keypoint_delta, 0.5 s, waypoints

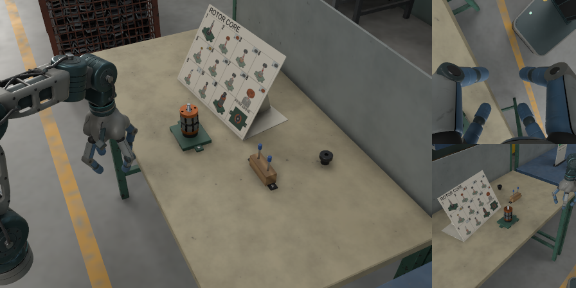R -265 841 872, 0 100 1, -76 -1 65, 72, tips 0 -45 157, 46 0 157, 0 46 157, -45 0 157. Base. Camera 1024, 0 67 74, 100 0 0

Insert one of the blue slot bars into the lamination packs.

R501501502503499496497499501t500500500i500500500m500501500r500500500 B525500480
